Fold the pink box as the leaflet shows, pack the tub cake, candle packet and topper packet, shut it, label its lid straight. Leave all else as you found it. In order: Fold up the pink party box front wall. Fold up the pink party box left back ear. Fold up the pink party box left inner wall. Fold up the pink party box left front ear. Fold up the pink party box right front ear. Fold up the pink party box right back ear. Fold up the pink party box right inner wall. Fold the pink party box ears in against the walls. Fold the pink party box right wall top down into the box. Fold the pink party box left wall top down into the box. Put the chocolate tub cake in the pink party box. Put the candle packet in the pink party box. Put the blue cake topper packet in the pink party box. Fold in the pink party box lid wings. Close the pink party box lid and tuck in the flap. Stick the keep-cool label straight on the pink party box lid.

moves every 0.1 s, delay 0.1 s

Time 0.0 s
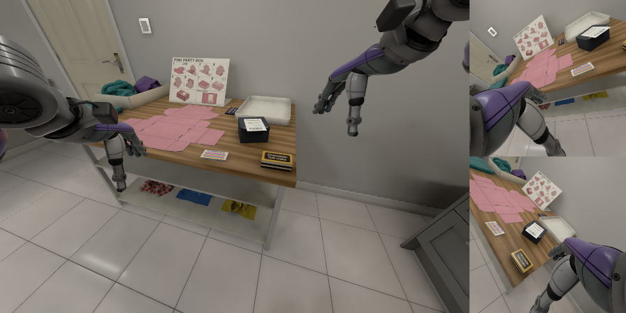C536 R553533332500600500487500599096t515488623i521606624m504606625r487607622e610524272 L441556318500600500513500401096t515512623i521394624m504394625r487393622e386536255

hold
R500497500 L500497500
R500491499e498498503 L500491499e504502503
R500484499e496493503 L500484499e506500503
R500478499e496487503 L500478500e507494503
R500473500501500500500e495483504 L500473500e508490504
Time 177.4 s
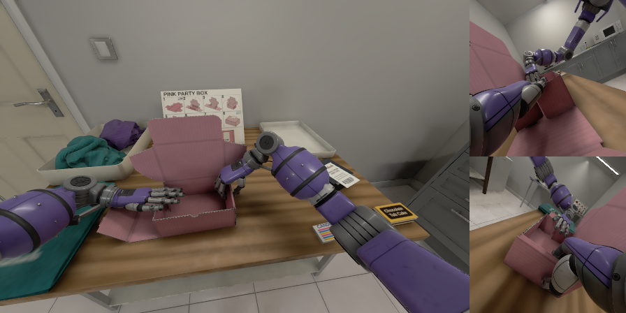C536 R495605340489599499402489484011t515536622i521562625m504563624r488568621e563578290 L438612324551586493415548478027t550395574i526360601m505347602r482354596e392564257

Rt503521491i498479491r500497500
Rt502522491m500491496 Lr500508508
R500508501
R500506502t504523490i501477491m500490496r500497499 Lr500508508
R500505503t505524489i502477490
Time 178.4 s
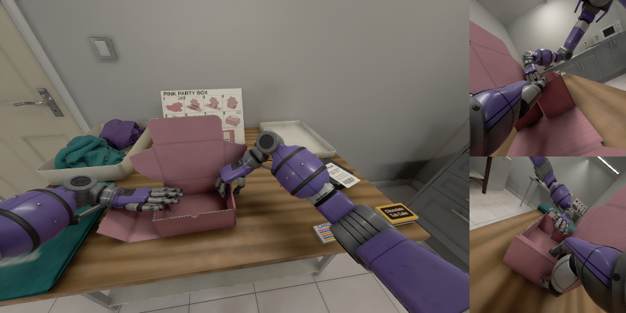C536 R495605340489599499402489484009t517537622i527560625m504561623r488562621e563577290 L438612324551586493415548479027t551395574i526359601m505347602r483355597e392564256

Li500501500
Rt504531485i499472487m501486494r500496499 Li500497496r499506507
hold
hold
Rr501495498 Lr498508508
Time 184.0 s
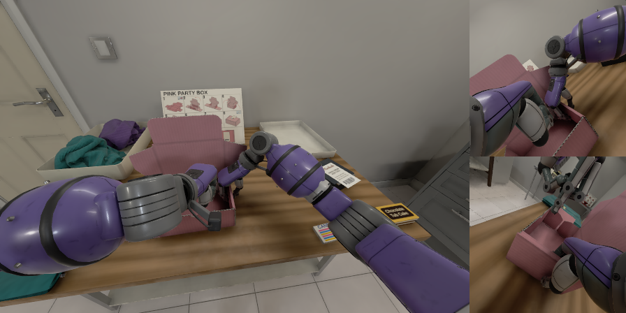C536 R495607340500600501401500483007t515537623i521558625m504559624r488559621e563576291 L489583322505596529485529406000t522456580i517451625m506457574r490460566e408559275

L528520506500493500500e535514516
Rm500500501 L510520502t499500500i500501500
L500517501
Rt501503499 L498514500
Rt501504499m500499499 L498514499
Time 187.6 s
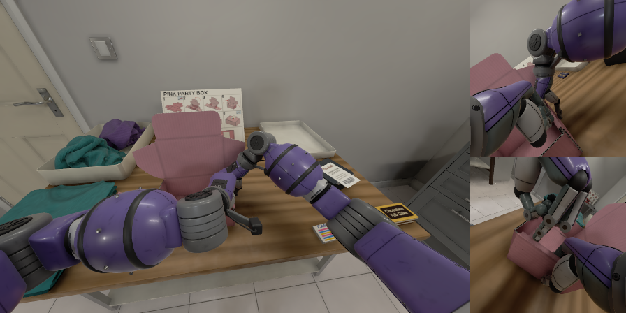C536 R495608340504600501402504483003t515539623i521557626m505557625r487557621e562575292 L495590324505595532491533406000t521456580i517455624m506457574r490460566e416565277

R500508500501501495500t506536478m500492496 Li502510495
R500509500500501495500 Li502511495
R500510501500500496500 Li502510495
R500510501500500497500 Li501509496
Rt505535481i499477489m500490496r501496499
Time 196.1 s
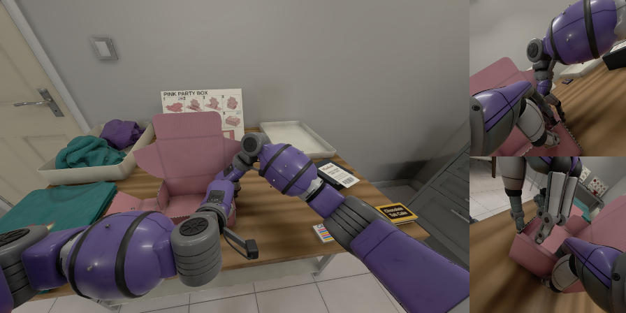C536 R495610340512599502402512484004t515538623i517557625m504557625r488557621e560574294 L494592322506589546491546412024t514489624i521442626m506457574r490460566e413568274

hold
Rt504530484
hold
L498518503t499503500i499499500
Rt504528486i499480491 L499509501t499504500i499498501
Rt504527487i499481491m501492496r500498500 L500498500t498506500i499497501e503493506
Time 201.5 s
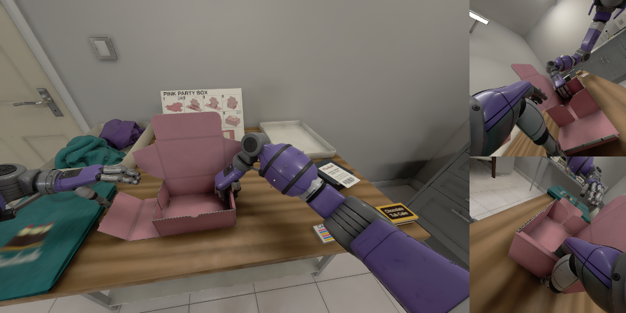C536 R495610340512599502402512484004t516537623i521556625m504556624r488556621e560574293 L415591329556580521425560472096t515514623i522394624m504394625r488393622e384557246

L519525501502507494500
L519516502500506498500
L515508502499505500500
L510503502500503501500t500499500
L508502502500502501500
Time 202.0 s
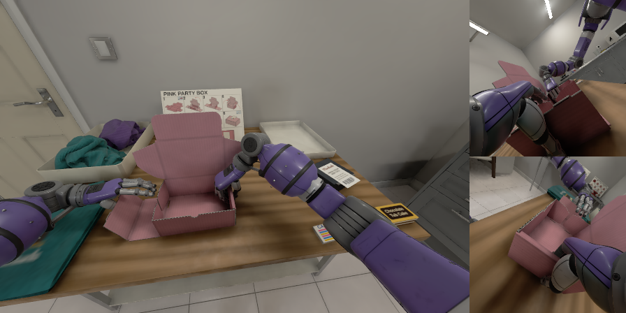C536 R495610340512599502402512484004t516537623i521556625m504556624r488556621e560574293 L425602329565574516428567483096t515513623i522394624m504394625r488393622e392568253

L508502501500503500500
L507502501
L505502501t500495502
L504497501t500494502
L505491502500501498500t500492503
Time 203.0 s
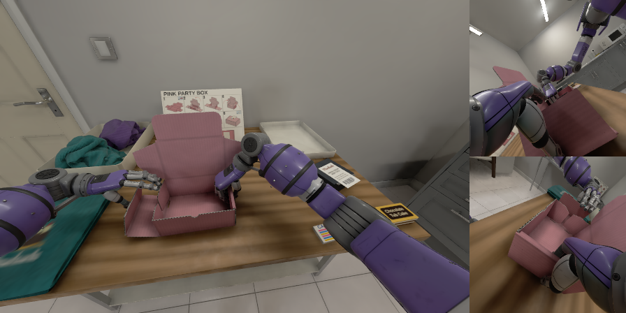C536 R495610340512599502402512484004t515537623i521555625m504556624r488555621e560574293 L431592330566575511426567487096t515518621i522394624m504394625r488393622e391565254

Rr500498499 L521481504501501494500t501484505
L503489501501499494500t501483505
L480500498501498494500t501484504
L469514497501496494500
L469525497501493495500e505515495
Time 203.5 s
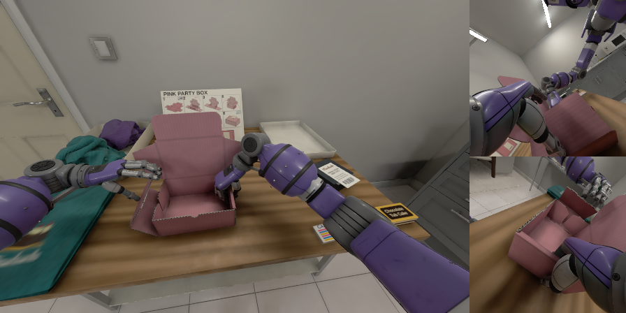C536 R495610340512599502402512484004t515537623i521555625m504556624r488556621e560574293 L431585330570571513430571488096t516504625i522394624m504394625r488393622e391565253

L479534498500494499500t500501500e508517498
L489539500499496502500t500503499e509512502
L495527501499498502500t499507498
L498510500t499509498
hold
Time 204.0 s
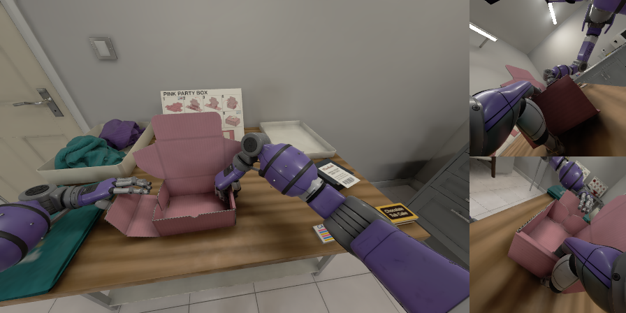C536 R495610340512599502402512484004t515537623i521555625m504556624r488556621e560574293 L422601329570569519433572482096t516504625i522394624m504394625r488393622e394571253

Lt500504499
hold
hold
Lt500501500
L501500501
L510501502500503500500
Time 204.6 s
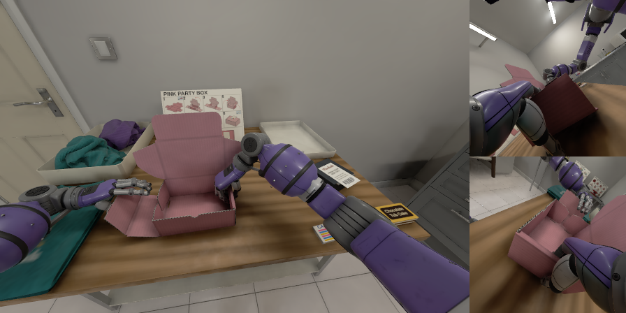C536 R495610340512599502402512484004t515537623i521555625m504556624r488556621e560574293 L422601329569569519433572482096t515512623i522394624m504394625r488393622e394571253

L522501503500507500500
L523494504500508499500
L515485503500505497500
L511478502501503494500
L514475503501501492500t499498501
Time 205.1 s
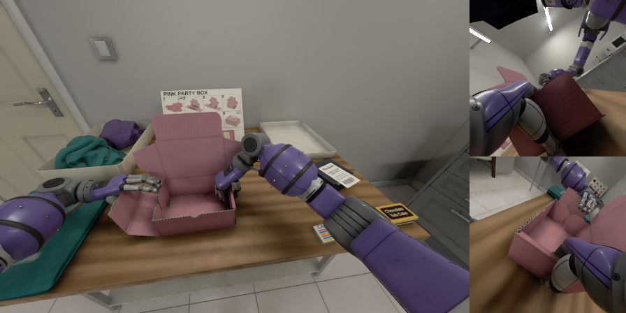C536 R495610340512599502402512484004t515537623i521555625m504556624r488556621e560574293 L430597330573567512434574489096t516514622i522394624m504394625r488393622e397571256

L522477504
L528482505500500500500t499497501e496500496
L529488505e498499498
L525494505t500496501
Rt500526488 L516498503
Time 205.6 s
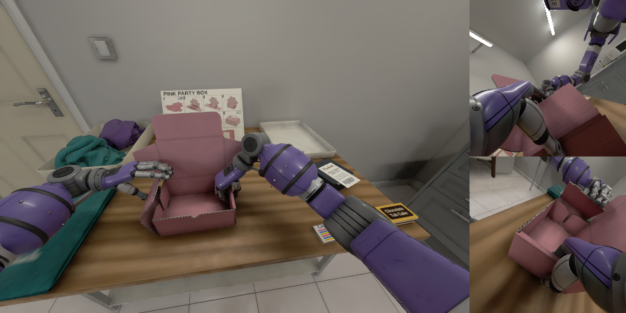C536 R495610340512599502402512484004t515537623i521555625m504556624r488556621e560574293 L443587331576564512436576490096t515514622i522394624m504394625r488393622e396572255

L507500502500500500500
Lt500497501
hold
hold
hold
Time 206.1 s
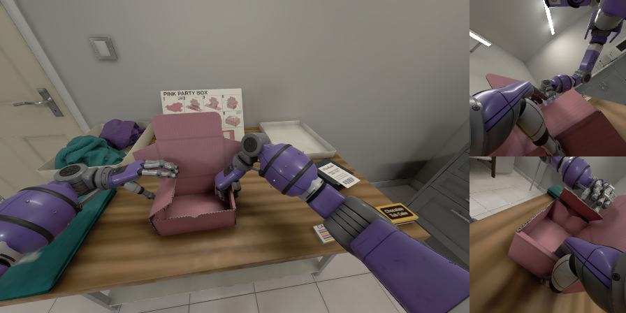C536 R495610340512599502402512484004t515537623i521555625m504556624r488556621e560574293 L446586332575565512436576490096t515512623i522394624m504394625r488393622e397572255

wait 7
Lt500498500
hold
hold
Lt500498500
Lt500497501
hold
Lt500496501
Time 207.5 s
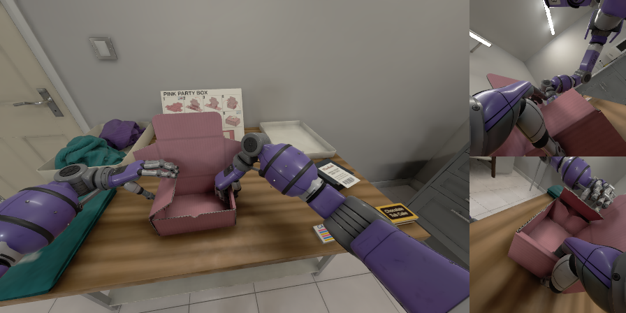C536 R495610340512599502402512484004t515537623i521555625m504556624r488556621e560574293 L446586332575565512436576490096t515511623i522394624m504394625r488393622e397572255

hold
hold
hold
hold
hold
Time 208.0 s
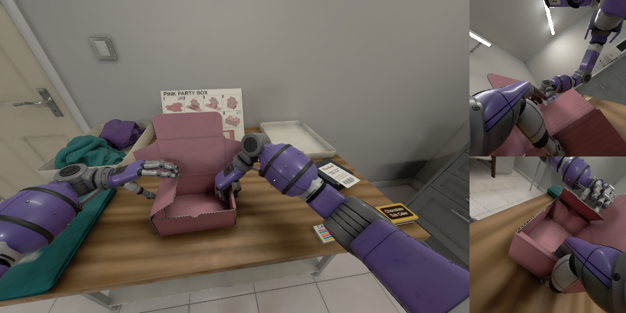C536 R495610340512599502402512484004t515537623i521555625m504556624r488556621e560574293 L446586332575565512436576490096t515509623i522394624m504394625r488393622e397572255

Lt501499500
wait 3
L500501501t500492503i499508502m500503500r500503500
L500502501500500501500t500494502i499514502m500509500r500508499
L500503501t500496501i500516501m500512500r500511499
L501503501500500501500t499500500i500511500m500512500r500511500
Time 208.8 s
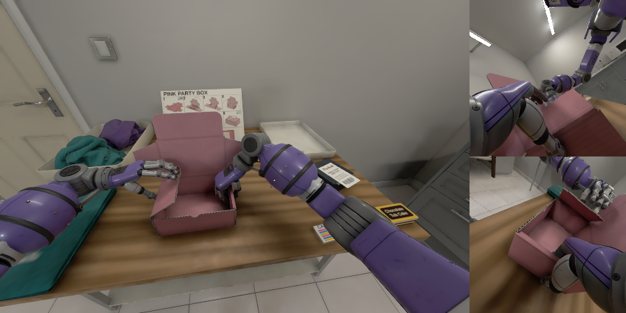C536 R495610340512599502402512484004t515537623i521555625m504556624r488556621e560574293 L446587332575565512436576490092t516507624i521402626m504398625r488397622e397572255

L501503500499500501500i500510500m500512500r499512500
L501503500499500501500i500512500m500512500r499512500
L500503501500500502500t500499500i500511500m500512500r500512500
L500503501i500505500m500512500r500512500
L500503501500500501500i500505500m500505500r500505500
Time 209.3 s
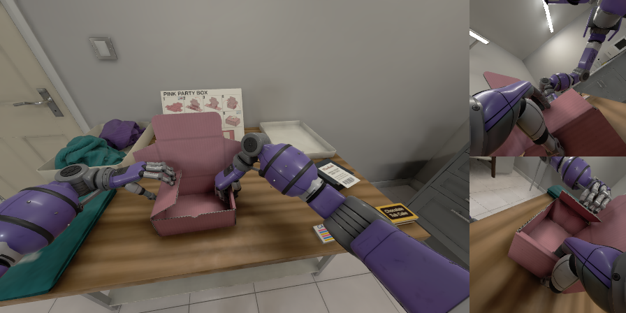C536 R495610340512599502402512484004t515537623i521555625m504556624r488556621e560574293 L446588332573567512434574490073t515507624i521422626m504418625r487417622e397572255

L501503501499500501500m500505500r500505500
L501503501499500502500t500491502i500504499m500501500r500506500
L500503501500500503500
L499503501500500504500t500490501i500503499m500501499r500504500
L500503501499500504500i500502500
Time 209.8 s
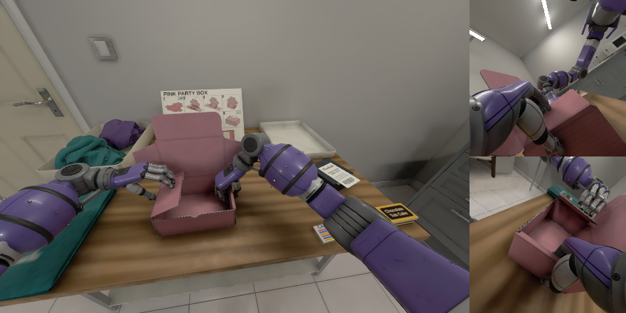C536 R495610340512599502402512484004t515537623i521555625m504556624r488556621e560574293 L446589332571570511431572489062t515503625i521428625m504425625r487428622e396571255

L500504501499500504500m500501500
L500504501499500504500i500502500m500501500r500501500
L500503501499500504500t500496500r500502500
L500503501499500504500t500496500i500503500m500502500
Rt500527488i499485494m500496499 L500503500499500505500t500496500r500502500
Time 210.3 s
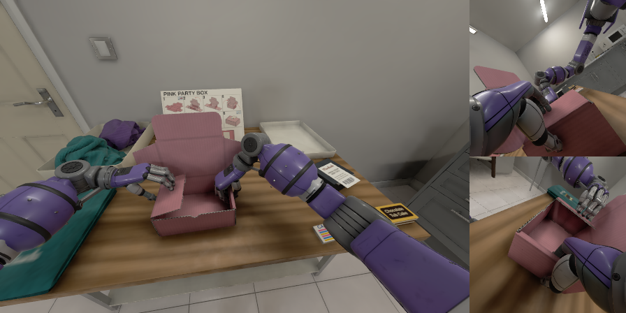C536 R495610340512599502402512484004t515537623i521555625m504556624r488556621e560574293 L445591332565575510426566488055t515498625i521429625m504426625r487431622e395570255

L500504500499500506500t500496500i500504500m500502500r500502500
L500505501499500509500t500496500i500504499m500502500r500502500
L501505501498500512500t501496500i500505499m500503500r500503500
L502506501498500514500t501496500i500505499m500503500r500503500
L502506501498500515500t501496500i500505500m500504500r500504500
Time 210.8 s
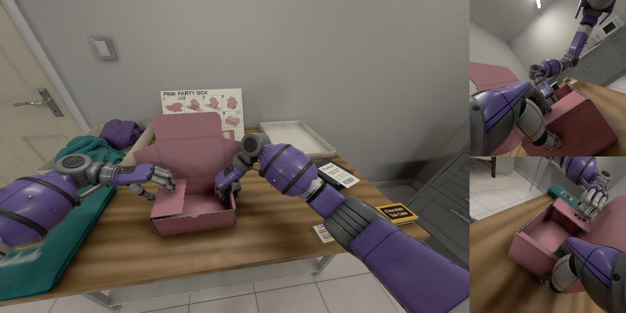C536 R495610340512599502402512484004t515537623i520556625m504556625r488556621e560574293 L445593332553584508417554487048t515493625i521432625m504430625r487434622e394567256

L502507502498500515500t500495500i500505500e496487505
L502507502497500514500t500494500i500506500m500505500r500504500
L502507501497500514500t500494499i500507499m500505500r500505500
L503506501498500513500t500493499i500507499m500506500r500506500
L502505501499500508500t500493499i500507499m500506500r500506500
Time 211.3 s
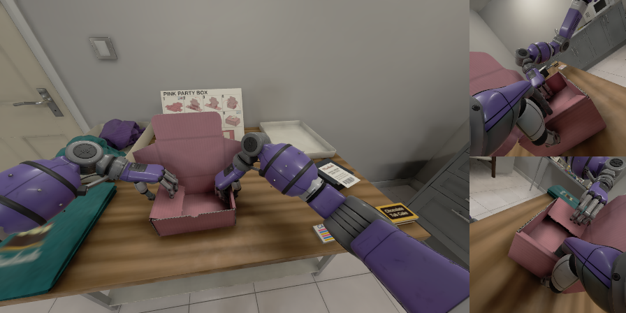C536 R495610340512599502402512484004t515537623i520556625m504556625r488556621e560574293 L445596332528596504405528485035t515487625i521439625m504436625r487440622e393561259

Lt500493500i500506500r500505500
Lt500492499i500506499m500504499r500502499
L500501501500500500500t500490499i500507499m500504499r500502499
Lt500493500i500505499m500503500
Lt500496500
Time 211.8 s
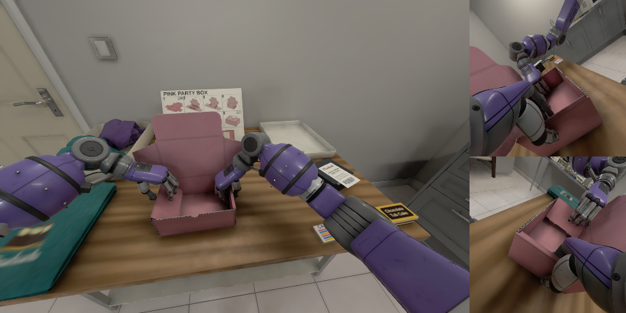C536 R495610340512599502402512484004t515537623i520556625m504556625r488556621e560574293 L446597332520598503403520485025t515484624i521444625m504444624r487445621e393560260

Li499503499
L500502501500500500500t501489498i499506497m500502499
L500506502499500502500t501484498i499509497m500503499r501501500
L500508502499500503500t501481497i499512497m500506499
L500509502499500504500t501481497i499511497m500506499r500502499
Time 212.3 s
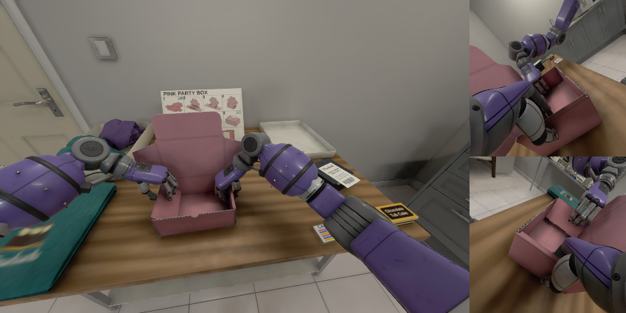C536 R495610340512599502402512484004t515537623i520556625m504556625r488556621e560574293 L445598332518598503403518484018t515481624i521448625m504447624r488447621e393560260

L500511502499500503500i499510496
L499513502499500503500t501482496i499511496m500504498
L498515501t501481496i499511496
L498515501500500502500t501481495i500511495
L498515501t501480495
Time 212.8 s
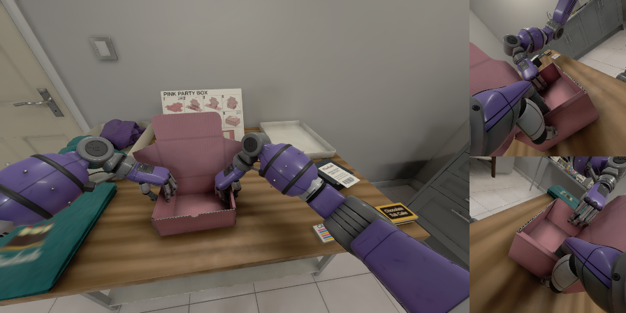C536 R495610340512599503402512484004t515537623i520556625m504556625r488556621e560574294 L444600332513599502402513484012t515477623i520451625m504450624r487448620e393560261

L497514501
L497515500t501481495i498511495m500503499
Rt501527487i500485494m500495497 L497514500t501481495r501501500
L497512500t502481495i497512494m501504498
L497512500t502481494
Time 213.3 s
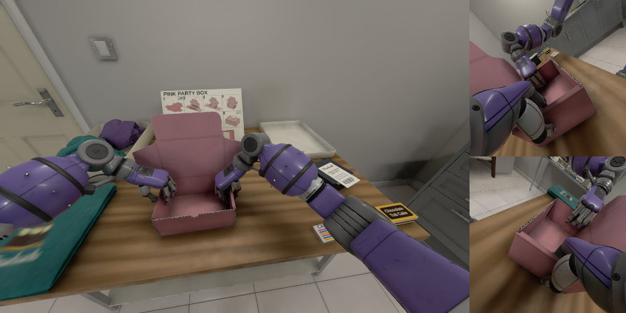C536 R495610340512599503402512484004t515537623i520556625m504556625r488556621e560574293 L443602332512599503402512484006t516472622i523452624m504451623r488449620e393560261

L497513500t502480494i497513494r500501500
L497512500
L497512500t502480494i498515493m500505498
hold
L497512500t502479493i500517491m500506497r500503499
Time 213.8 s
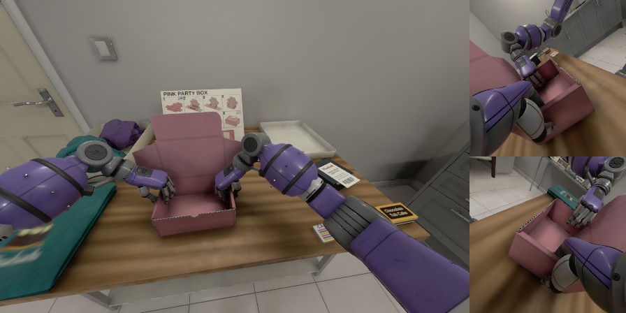C536 R495610340512599503402512484004t515538623i520556625m504557624r488556621e560574293 L442603332512599503402512484003t516468622i520451625m505450624r488449621e393560260

Lt502478492i498518491
hold
Lt502477491i497519490m500507496
Lt502476490m500508496r501504498
Lt503475490i498520489
Lt503474489i498521489
L498511500498500502500
L498511500498500505500t503472488i498522488m500509495
L499511500498500508500
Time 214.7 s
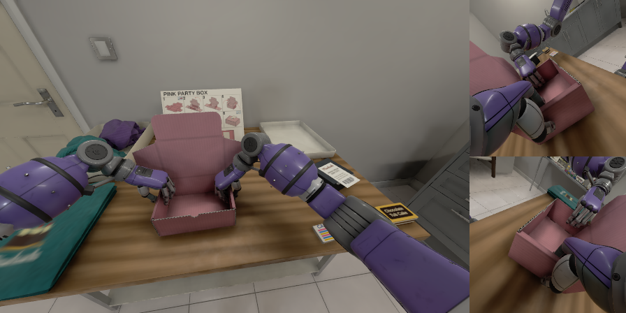C536 R495610340512599503402512484004t515538623i520556625m504557624r488556621e560574293 L442603332510599503402511485003t516468621i520450625m505449624r488449621e393560261

L499511500497500510500t503471487i498523487
L499511500497499510500t504469486m500510495
L499510500498499509500
L498510500498500508500
L498510500497500508500
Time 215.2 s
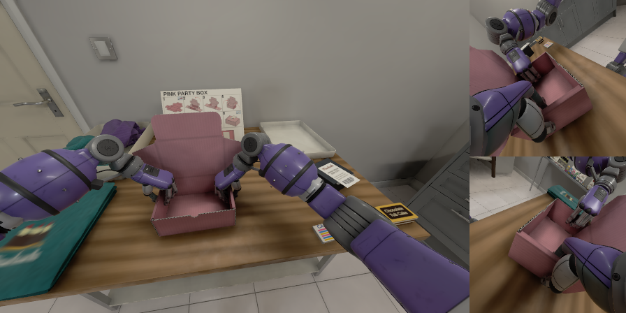C536 R495610340512599503402512484004t515538623i520556625m504557624r488556621e560574293 L442603332495600500401495484003t516469622i521451625m502451623r488450620e394558263

L498510500498499508500
L498510500498499508500t504467484m503508496
L497510500498500507500
L497510500498500504500
hold
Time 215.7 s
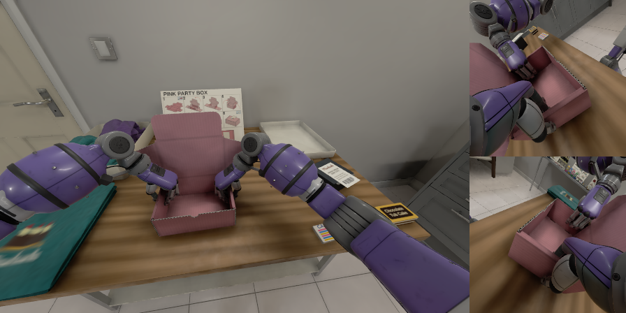C536 R495610340512599502402512484004t515538623i520556625m504557624r488556621e560574293 L443603332482598498403482485003t516470622i521452624m505451623r488451620e397556267

hold
R500505501499500501500t500518493i500490496m500497499r500498499 L496509499499500499500
Rt500504499i500498499m500499500r500499500 L495509499500500497500e496501495
R500504502500500502500t500499500i500501500m500501500r500501500 L495509499500499496500r500501500
R500503502500501502500t500499500i500501500m500501500r500502500 L495509499500499495500
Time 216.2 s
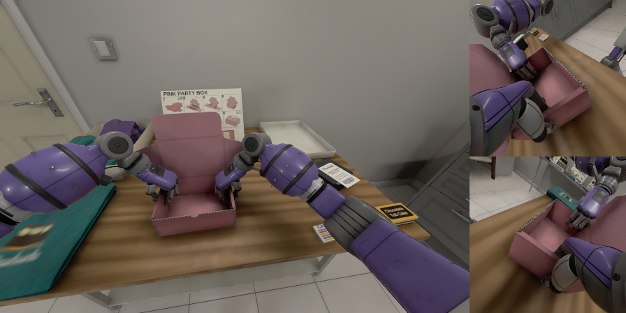C536 R495610340510599502402510483006t515536623i520557625m504557624r488557621e560574293 L443603332485599499402485485003t516470622i521452624m505451623r488451620e396556266

R500501502499501502500t500499500i500502500m500502500r500503500 L495509499500500495500
R500499502499500502500t500498500i500502500m500503500r500503500 L495509499499500495500i498522487r500503499
R500498502500500502500t500493500i500509500m500507500r500507500 L495510499499500495500
R500496502500501503500t500490501i500511500m500510501r500510500 L495510499500500496500
R500483501499501506500i501508500m500507501 L496510499
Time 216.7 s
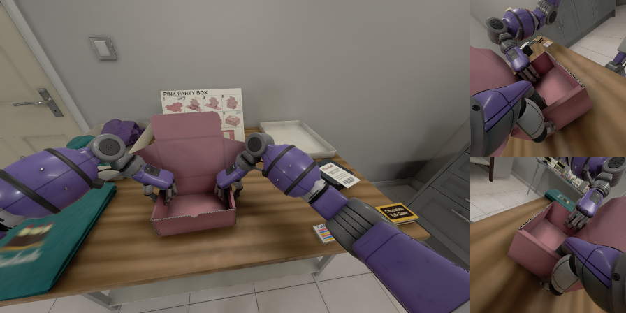C536 R495609340506600501401506484018t515531623i520564626m504563624r488563621e561575292 L442603332495600500401495485003t516469622i521452624m505451623r488451620e395557264

R501469501498500508500
R501462501498500509500m500501500 L497510499499499500500
R501461500498500509500
R499465498499503508500r499500500
R497470494499507507500
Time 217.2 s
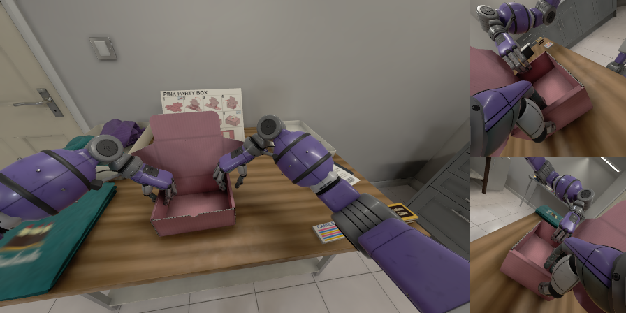C536 R495590340489599499402489487030t515525624i521570626m504569625r488569621e565572293 L442603332497600501401497484003t516469622i520451624m505451623r488450620e394557263

R494479488499512504500
R492485484500517502500
R491488482500519502500
R490488482500519502500
R490489482499518501500
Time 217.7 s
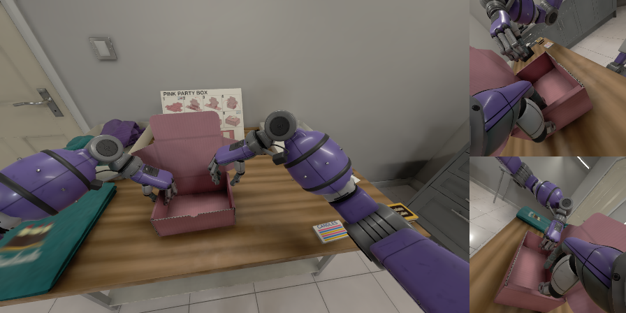C536 R491581332484599503402484513030t515525624i521570626m504569625r487569621e569575290 L442603332497600501401497484003t516469622i520451624m505451623r488450620e394557263

R491490483499517501500
R494493490500511501500
hold
R499501500
hold
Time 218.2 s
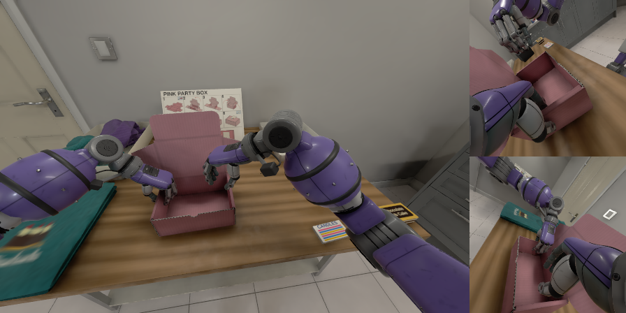C536 R489577326484598506407482532030t515525624i521570626m504569625r487569621e571577288 L442603332497600501401497484003t516469622i520451624m505451623r488450620e394557263

hold
Rt515506500i501510501m500505502r500501500
Rt539524493i502535497m500524504r500513502
Rt549543477i504560482m500557496r498540499
Rt534556462i504556474m501570479r497555490
Rt501557456i503534477m501549479r496557474
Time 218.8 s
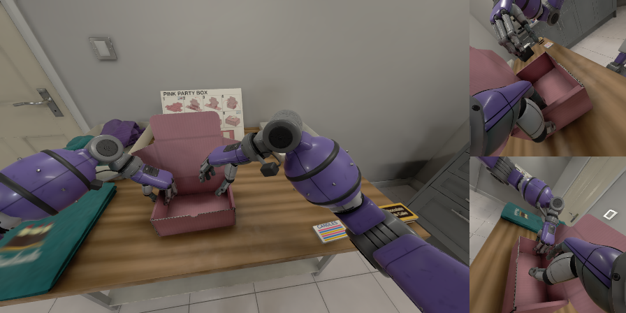C536 R489577326484598506407482532041t555547617i523607622m503598630r487587624e571577288 L442603332497600501401497484003t516469622i520451624m505451623r488450620e394557263

Rt487539470i502515486
Rt491516487i501504496m500509492r499510492
Rt498499501i497493507m500498501r500499501
Rt498484511i491463526m499461518r501479514
Rt488471514i490431528m500412505r504430514
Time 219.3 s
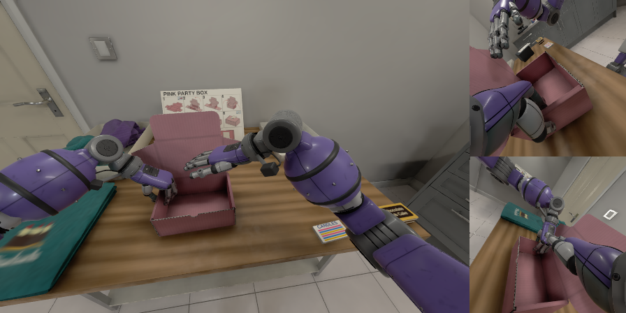C536 R489577326484598506407482532028t559602575i526640601m504649607r483640602e571577288 L442603332497600501401497484003t516469622i520451624m505451623r488450620e394557263

Rt476460507i495424516m502408468r506406479
Rt469460496i500445501m503443450r506429452
Rt477470493r503473454
Rt489485495
Rt495496498i500494498m500499496r500500493
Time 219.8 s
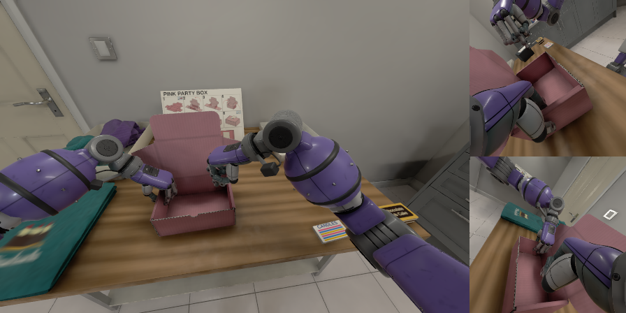C536 R489577326484598506407482532000t528550583i517553626m506544578r490540573e571577288 L442603332497600501401497484003t516469622i520451624m505451623r488450620e394557263

R498501501500501500500t498498499i500497499 Lt503470487i498521489
R490502498500507501500 Lt502478491i499517491m500506497r500502499
R481503494501514502500t498499499 Lt501485495i499512494m500503498r500501500
R477503492502517502500 L497511499t500491498i499509496m500502500
R477502492502517502500 Lt500494499i500507497m500501500r500500501
